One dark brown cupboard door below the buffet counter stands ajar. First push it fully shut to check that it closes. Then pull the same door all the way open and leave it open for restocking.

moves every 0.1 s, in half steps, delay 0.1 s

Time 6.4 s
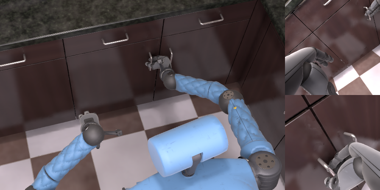C559 R533930548428554543563524574010t517532623i524557625m506561625r486559622e602865460 L476894443500600500528500404095t517513622i529394623m506393625r482393621e431884374

R496496493500502500500t500504500r500500499
R500496485t500505500
R503496476500504500500t500505500
R504496466498508499500t500505500
R504498451498510499500t500504500r500499500
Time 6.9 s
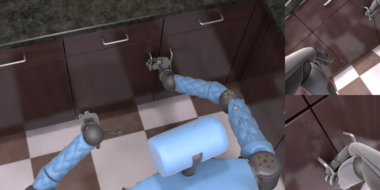C559 R533929546429555545564523573006t517538624i524556626m506565625r486560621e603864460 L476894443500600500528500404095t517513622i529394623m506393625r482393621e431884374

R504500437498512499500t500503499i499488497m500496499e513494504
R502500426498514499500t502514494i498480493m500493497r500498499
R499496425498516499500t504527486i498477490m500490496r500496498
R496496418496518499500t506536478i498476488m500488495r500495498
R492496412496520499500t506535479i498479490r500496499e480498498
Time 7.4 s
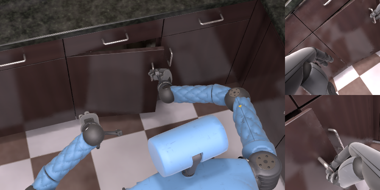C559 R534930528437557554575524562000t517542623i524551625m506563624r486559620e608863462 L476894443500600500528500404095t517513622i529394623m506393625r482393621e431884374

R488496411498522499500e465492498
R485496415499522502500e462502495
R485496423499520502500
R484496433499516502500
R483496443499514502500
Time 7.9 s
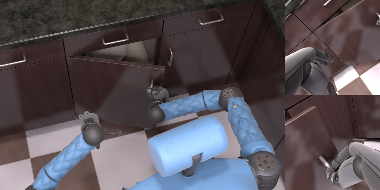C559 R531930507450559563586523546000t516543622i524551625m506563624r486559620e600863460 L476894443500600500528500404095t517513622i529394623m506393625r482393621e431884375

R485496452498512501500
R490496462498510499500
R493498473500506500500t509533481i498478490m500487495r500499500
R498498485
R502498494500502500500
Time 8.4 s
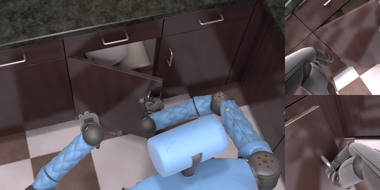C559 R528929497455560567589524538000t515544622i524552625m506563624r487554619e594865459 L476894443500600500528500404095t517513622i529394623m506393625r482393621e431884375

hold
Rt509534479i498478488m500489495r500501501
hold
hold
Rt505518492i499490496m500494498 Lt500495501i499505501m500506500r501506500
